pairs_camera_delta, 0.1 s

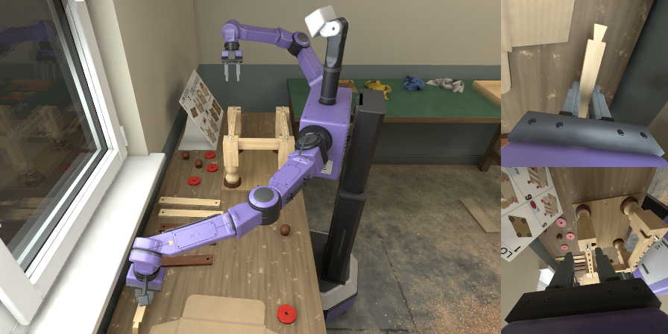R -82 -404 1478, 2 98 19, 100 -2 2, 40. L -308 380 945, -22 78 58, -97 -19 -12, 21. Base. Camera 897, 0 -80 -60

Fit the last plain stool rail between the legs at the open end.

R: position x=+0 y=+0 z=+0 | L: position x=+3 y=-9 z=-6 rotation rx=+0.1 ry=+0.0 rz=+0.0 grip=-14 | base forward=+0 left=+0 turn_left=+0.0
